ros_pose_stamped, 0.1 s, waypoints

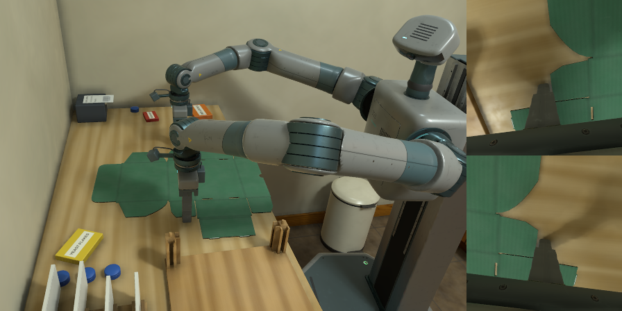R 738 -240 13, 0 0 -100, 11 -99 0, 0. L 694 163 13, 0 0 -100, 11 -99 0, 0. Base. Camera 662 1001 711, -8 -86 -51, -100 6 7
right_pose: {position: {x: 0.7376, y: -0.2404, z: 0.0127}, orientation: {x: -0.999, y: -0.054, z: 0.000, w: 0.001}}
right_gripper: {position: 0.0000}
left_pose: {position: {x: 0.6939, y: 0.1633, z: 0.0134}, orientation: {x: 0.999, y: 0.053, z: 0.000, w: 0.000}}
left_gripper: {position: 0.0000}
base: {forward: 0.0000, left: 0.0000, turn_left: 0.000}

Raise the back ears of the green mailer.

right_pose: {position: {x: 0.7361, y: -0.2305, z: 0.0207}, orientation: {x: -0.999, y: -0.054, z: 0.000, w: 0.001}}
left_pose: {position: {x: 0.6951, y: 0.1537, z: 0.0209}, orientation: {x: 0.999, y: 0.053, z: 0.001, w: 0.000}}
base: {forward: -0.0003, left: 0.0007, turn_left: 0.000}
